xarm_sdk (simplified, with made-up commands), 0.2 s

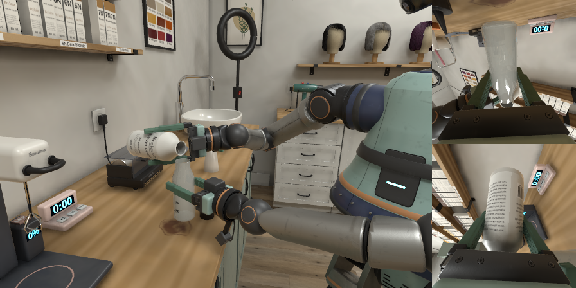R 503 -416 216, 95 -30 -6, -4 10 -99, 70. L 458 -343 135, 23 -97 0, 97 23 -1, 52. Camera 730 231 411, -53 -81 -27, -84 55 1
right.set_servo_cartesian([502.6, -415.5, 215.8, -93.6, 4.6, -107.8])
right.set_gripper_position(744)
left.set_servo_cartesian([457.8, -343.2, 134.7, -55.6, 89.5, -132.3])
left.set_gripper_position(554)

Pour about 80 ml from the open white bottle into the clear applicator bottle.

right.set_servo_cartesian([502.0, -414.8, 219.5, -91.9, 2.5, -107.7])
right.set_gripper_position(678)
left.set_servo_cartesian([457.5, -343.1, 135.0, -52.6, 89.6, -129.4])
left.set_gripper_position(487)
